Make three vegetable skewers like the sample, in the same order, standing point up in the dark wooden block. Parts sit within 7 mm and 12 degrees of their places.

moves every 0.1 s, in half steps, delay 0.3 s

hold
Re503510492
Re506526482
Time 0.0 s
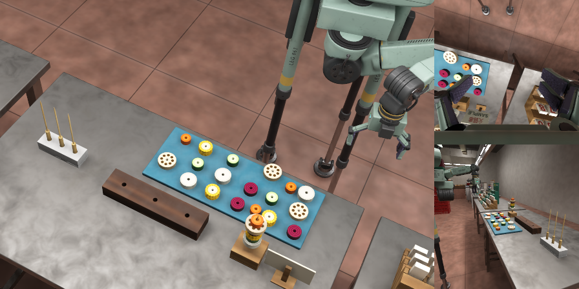C552 R624810495500600500598500480120e692769551

hold
Re503514490
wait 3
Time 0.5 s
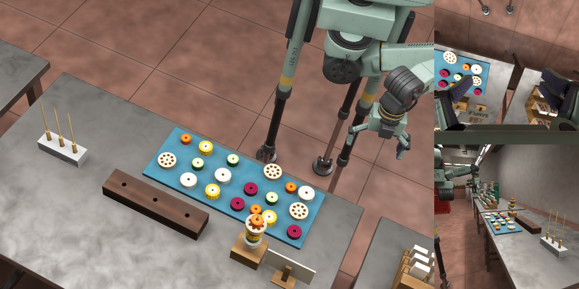C552 R624810495500600500598500480120e693773548

B499499500
B494494500
B487486500
B479477500
B473470500
B467464500
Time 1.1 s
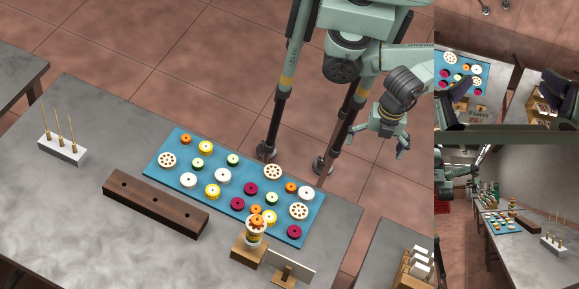C552 R624810495500600500598500480120e692773549

B464461500
B462459500
B463460500
B464462500
B469467500
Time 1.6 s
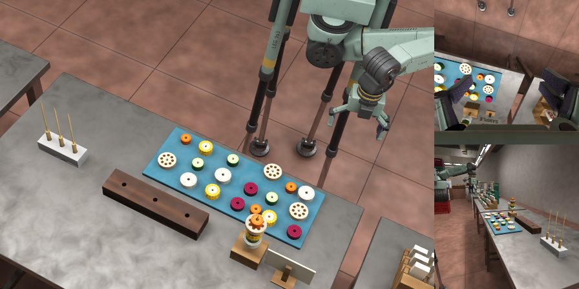C552 R612810512500600500598500480120e680773566

B474472500
B481479500
B489488500
hold
hold
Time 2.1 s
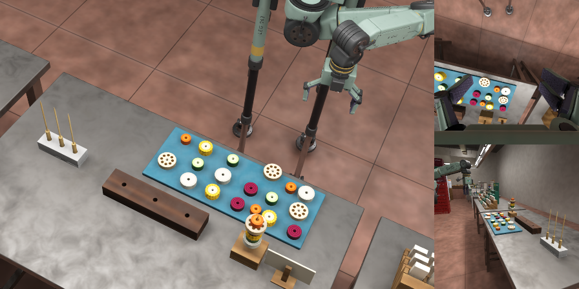C552 R596810535500600500598500480120e664773589

hold
hold
hold
hold
R486502499499502502500
